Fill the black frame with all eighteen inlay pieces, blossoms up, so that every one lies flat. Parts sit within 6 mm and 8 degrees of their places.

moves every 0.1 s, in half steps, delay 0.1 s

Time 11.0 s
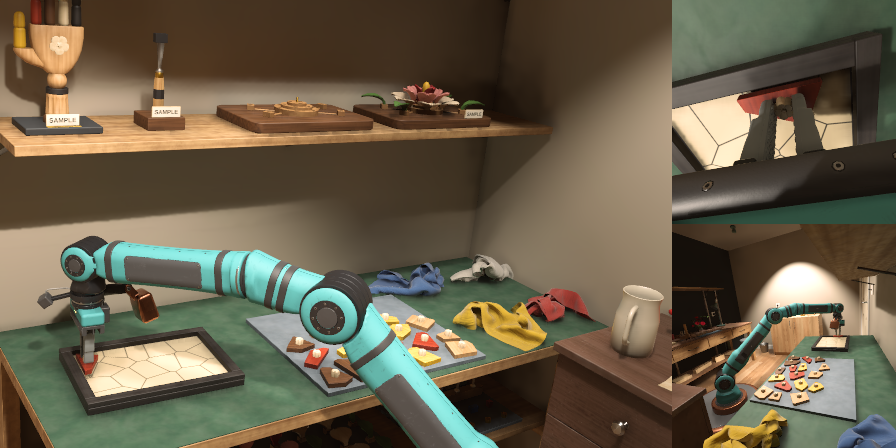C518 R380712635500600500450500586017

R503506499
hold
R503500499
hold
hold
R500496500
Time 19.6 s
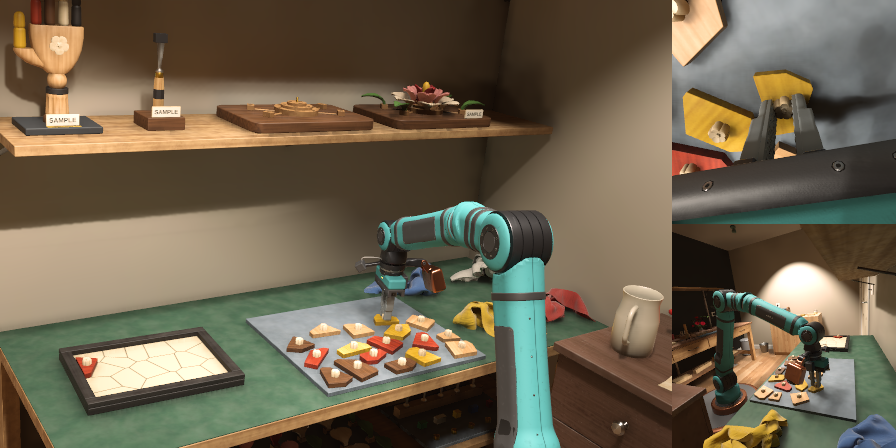C518 R551716735500600500473500596017

R488456492500494500500
R475444487500486500500
R452444474500474500500
R428448461500460500500
R400458448500446500500
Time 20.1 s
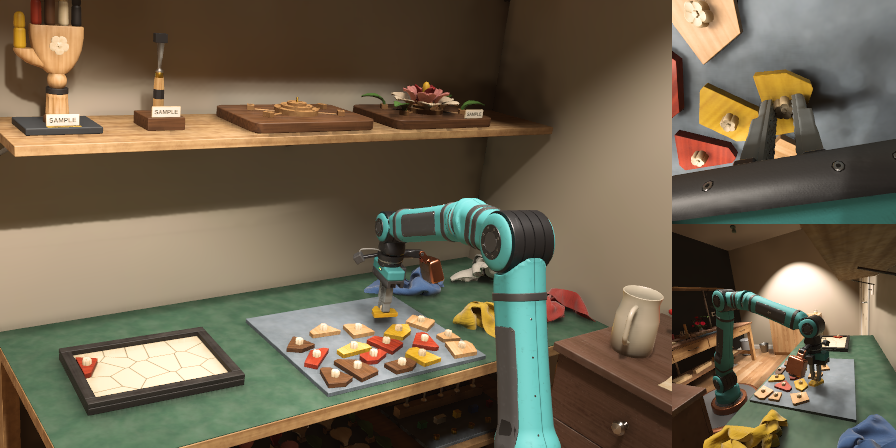C518 R548708733500600500467500595017

R382468439500434500500
R371478431500428500500
R367484429499424502500
R366490428499424502500
R364494430499424502500
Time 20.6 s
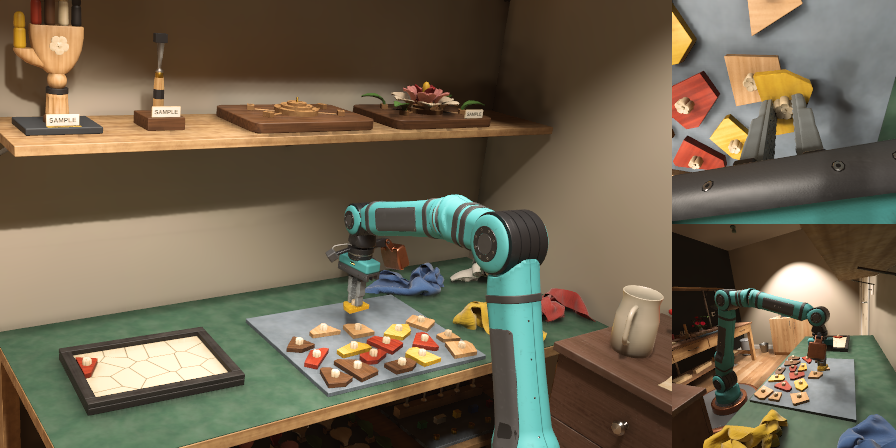C518 R526702722501600500431500572017

R363496429501424503500
R363498429501424503500
R364498427501424503500
R364498430499424502500
R364498430500422500500
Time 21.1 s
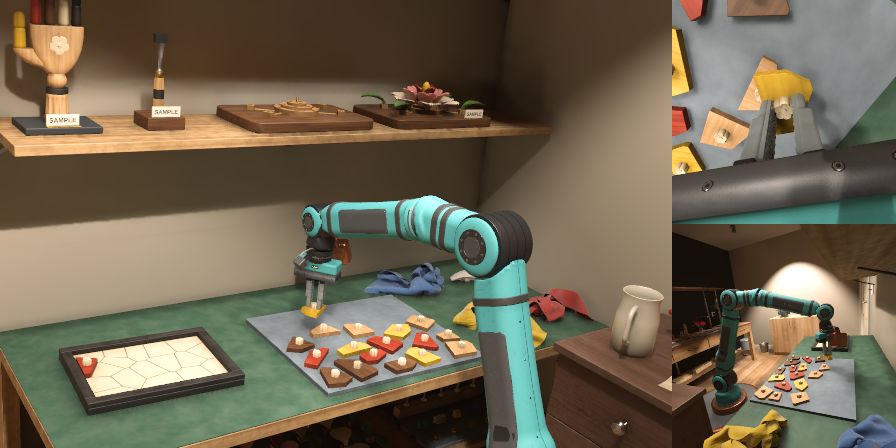C518 R499702709500600500404500528017

R364498430500422500500
R364498430499424502500
R364498430499424502500
R364498430499424502500
R364498430499424502500
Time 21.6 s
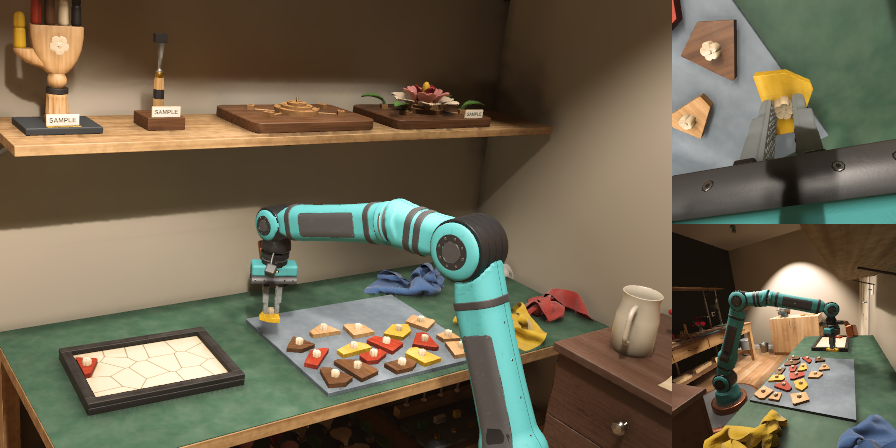C518 R472702696501600500403501476017

R364498430499424502500
R366498431499424502500
R366498431499424502500
R366498431499424502500
R366496431499424502500
